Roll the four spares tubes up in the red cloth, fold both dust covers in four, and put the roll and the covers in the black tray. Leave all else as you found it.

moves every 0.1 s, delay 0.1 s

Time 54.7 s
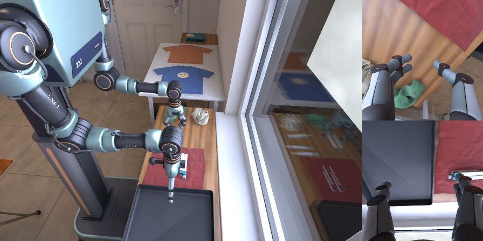C541 R492679359500600500511500599126t500427646i512572647m488572647e413623367 L494694453500600500407500464042t500530646i512471647m488471647e415624460

R507505505501512501500t500511500i500489500m500489500 L509501492498504500500t500494500i500505500
R510506506501516501500t500509499i500490499m500490499 L511502491498505499500t500499500i500502500m500501500
R510507506502518501500t500507500i500489500m500489500 L512502490498505499500t500495498i500503499m500503499
R510507506502517501500t500506500i500489500m500489500 L512501490498505499500t500498500i500503500m500503500
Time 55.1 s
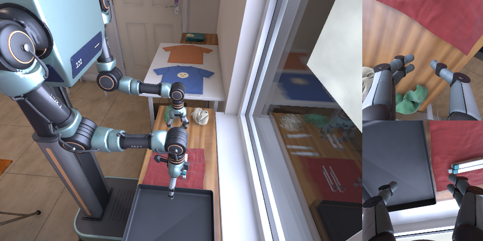C541 R497682361498600503536498593096t500441646i512555647m488555647e418622366 L499695448500600496404499471030t500523645i512476646m488476646e420624459

R509507506502517501500t500506500i500488500m500488500 L512501490498506500500t500496499m500503499
R509506506502517501500t500507500i500489500m500489500 L511502490499506500500t500495499i500504499m500504499
R509507506501517501500t500507500i500489500m500489500 L511502490499505499500t500501500i500501500m500501500
R510507506501517501500t500508500i500488500m500488500 L511502490498505499500
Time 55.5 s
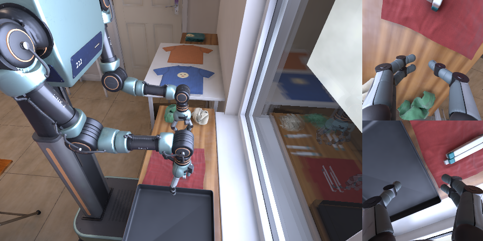C541 R501685363497600505556497583078t500448646i512543647m488543647e423622365 L503696444500600495402499479024t500520645i512479646m488479646e426623457

R510507507502517501500t500508500i500488500m500488500 L513501490497505499500m500499501
R510507506502517501500t500509500i500488500m500488500 L512502490498505500500
R509507506502517501500t500509500i500488500m500488500 L511502490498505500500
R509507506502517501500t500510500i500489500m500489500 L512501490498505499500
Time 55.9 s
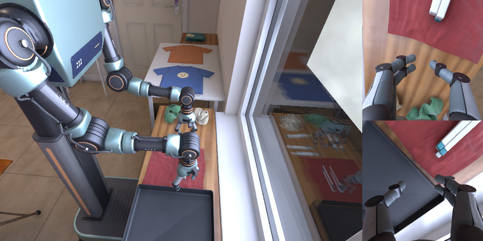C541 R506689366497600509576497565054t500458646i512529647m488529647e429620364 L509697439500600491401498486028t500523645i512478646m488478647e432622456

R510507506502518501500t500512500i500494500m500494500 L512501490498505499500
R509507506501518501500t500512500i500496500m500496500 L512502490498505499500
R509507506501517501500t500512500 L512502490498506499500
R510507506502517501500t500507498i500493498m500493498 L512501490498506500500
